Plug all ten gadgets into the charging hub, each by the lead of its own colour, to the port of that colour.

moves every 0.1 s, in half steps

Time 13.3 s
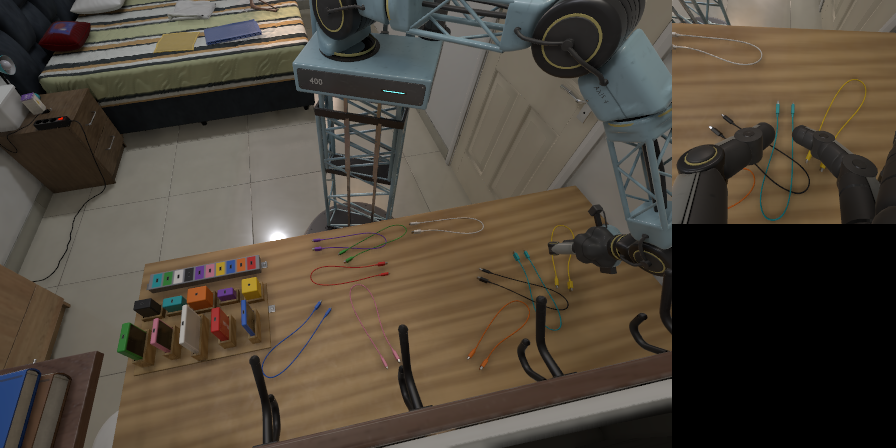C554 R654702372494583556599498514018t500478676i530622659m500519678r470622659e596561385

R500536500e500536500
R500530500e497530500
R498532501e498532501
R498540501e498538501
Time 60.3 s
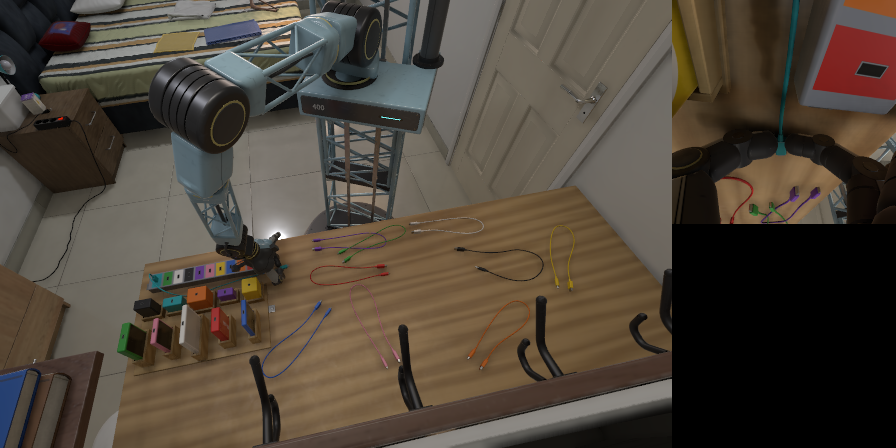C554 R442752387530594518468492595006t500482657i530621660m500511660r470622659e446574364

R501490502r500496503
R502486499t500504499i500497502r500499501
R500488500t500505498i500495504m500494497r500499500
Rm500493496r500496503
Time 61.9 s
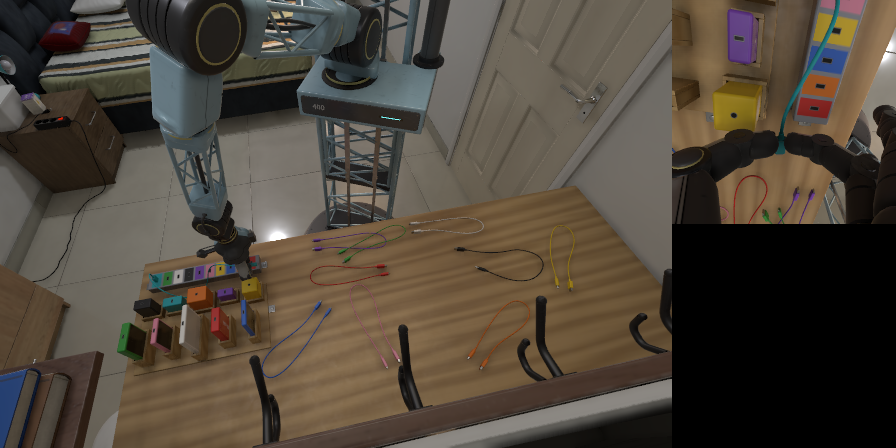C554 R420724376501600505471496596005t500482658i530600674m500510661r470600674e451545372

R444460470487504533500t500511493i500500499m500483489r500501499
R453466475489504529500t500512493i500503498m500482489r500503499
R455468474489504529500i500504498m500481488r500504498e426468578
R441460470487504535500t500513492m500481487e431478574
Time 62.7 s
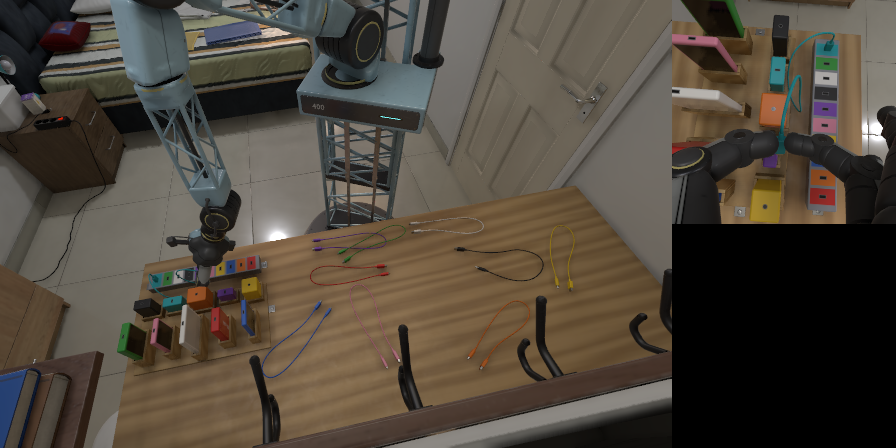C554 R392706360448584487478502598004t500482658i530604671m500510661r470604672e431534394

R423464459484508548500t500515491m500477485
R417472458484508548500
R415486462485508547500t500516490i500498501m500476484r500499501
R424520478488508540500t500516489m500475482e514590433
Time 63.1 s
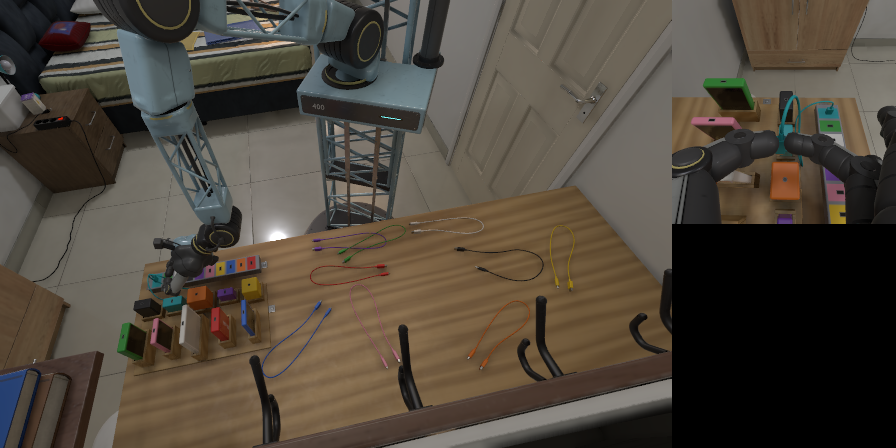C554 R373701352423561483483506598004t500483658i530604672m500510661r470604672e431542387

R436552489490506536500e513612429
R454570495492506532500t500517488i500498501m500474481r500498501e500628442
R467578503494506528500e493632455
R482570506496504518500t500518488i500498501m500473480r500497501
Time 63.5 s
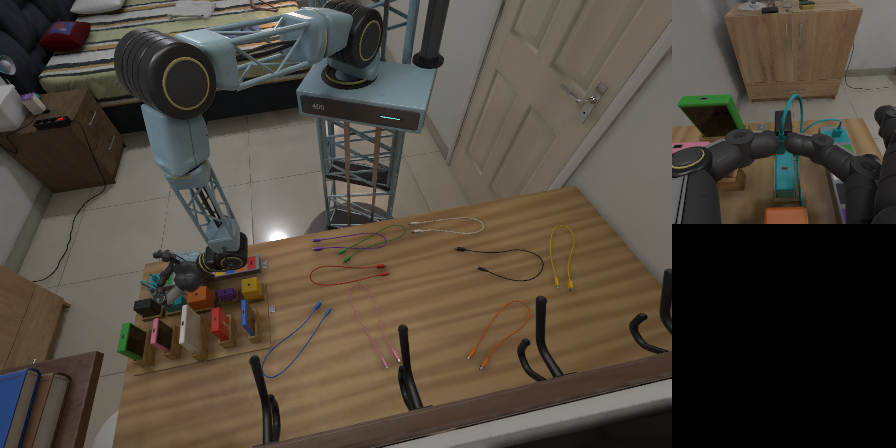C554 R364715351411543483486508599004t500483658i530602673m500510661r470602673e431567375

R494554505
R500532503500500503500t500518487i500497501m500472479r500498501
R501514502t500519487i500496502r500497502
Rt500516490i500493503m500476484r500494503
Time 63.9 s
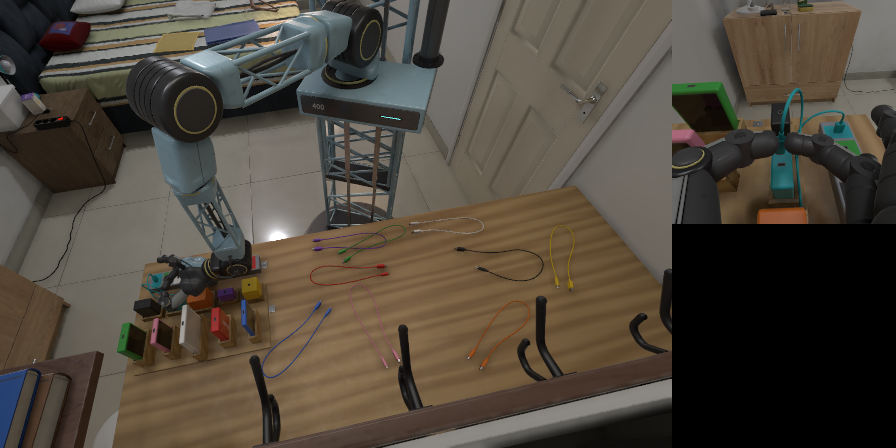C554 R363720352410540483486509599004t500483658i530599674m500510661r470599674e432576373

Rt500512492i500492504m500481488r500491504
Rt500511493i500494503m500484490r500494502
R498512501500498497500i500498501r500498501
R498528501499498493500i500501500
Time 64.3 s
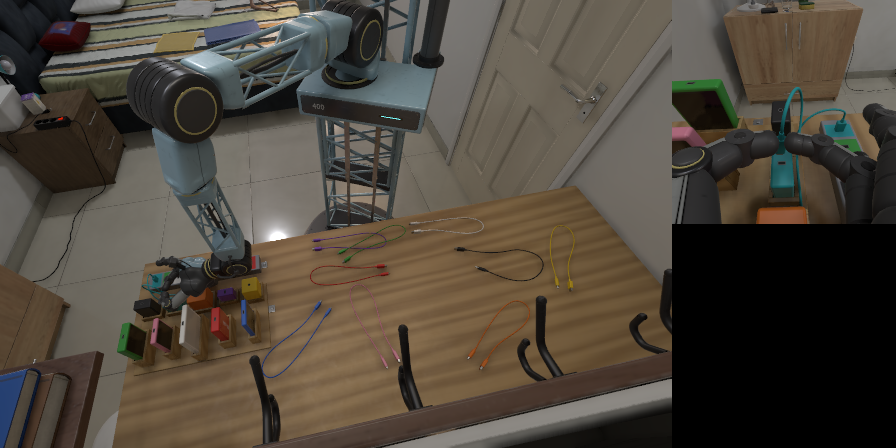C554 R363722352411542483485509598004t500483658i530592677m500510662r470593677e431577373

R498532501e488518507
R501526502500500497500e491518505
R501516502i500501499r500501499
R498510501
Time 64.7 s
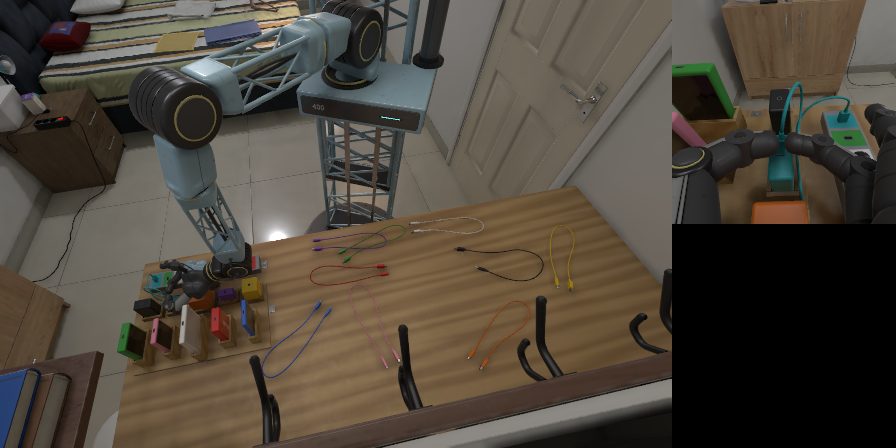C554 R363727352412544483485509598004t500483658i530594677m500510662r470593677e430581374

R498510501
R500510500
Rt500512492m500481488r500501500
Rt500514491m500478486
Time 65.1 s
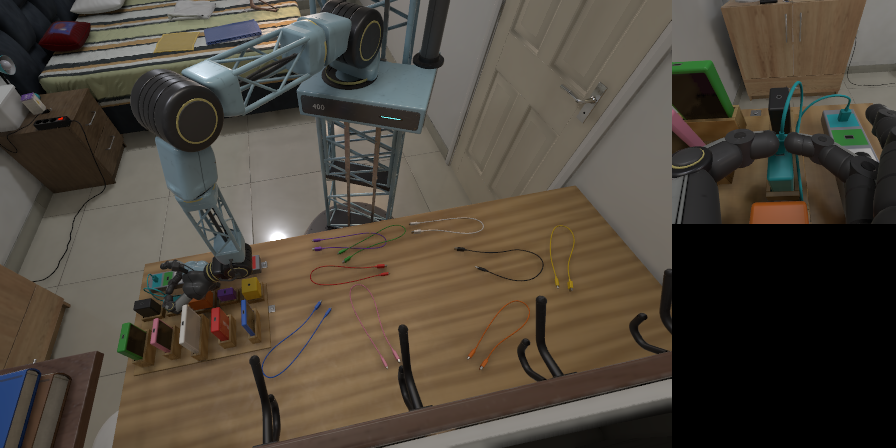C554 R363728352412543483485509598004t500483658i530595676m500510662r470595676e430582373

Rt500516489m500475482
Rt500518488m500472480
Rt500521486m500469476
R500510500t500521485m500468475
R500514500
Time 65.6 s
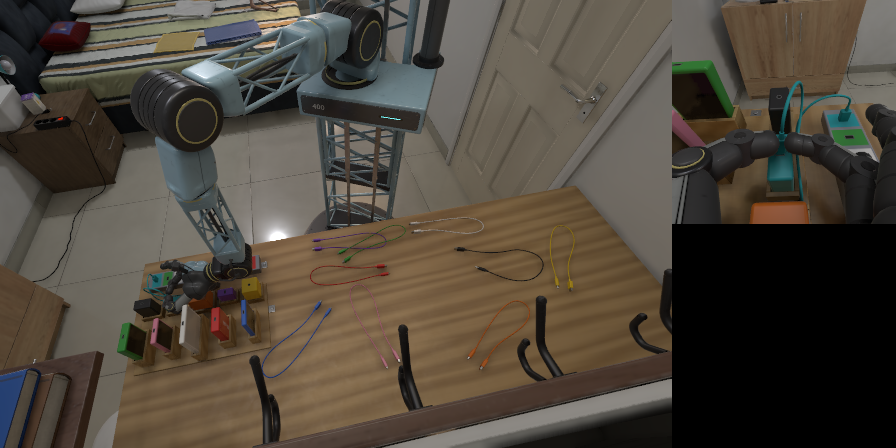C554 R363728352412543483485509598004t500483658i530595676m500511661r470595676e430582373

R501516502
R501520502
R500520500
R500514500
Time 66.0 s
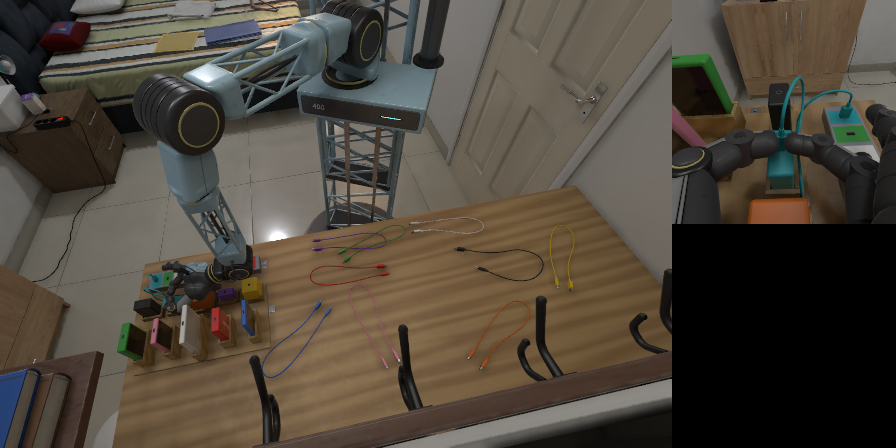C554 R363730352412544483485509598004t500483659i530595676m500510661r470595676e430584373

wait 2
Rt500519487m500471479
Rt500509495m500485492
R498500501t500499500m500499500
Rm500501500
Rt500499500
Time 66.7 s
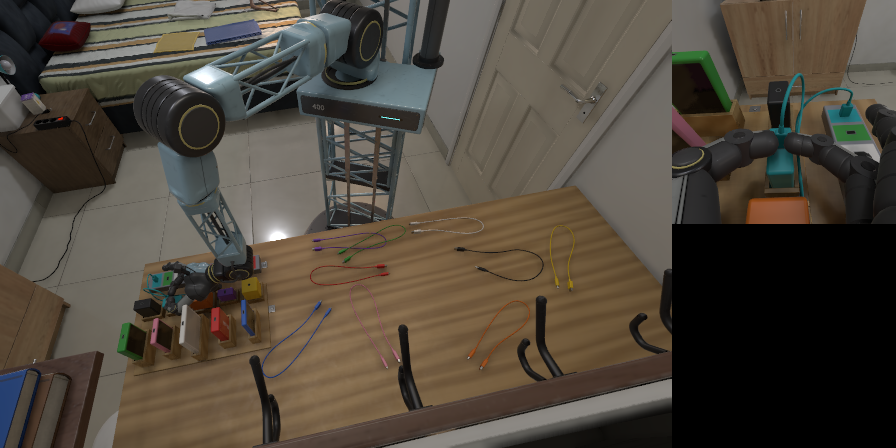C554 R363731352412544483485509598005t500482659i530595676m500510661r470595676e430585373

Rt500499500m500502500
Rt500497500m500503500
R502500499t500493500i500506497m500507500r500505497
Rt500491499i500517491m500510499r500516491
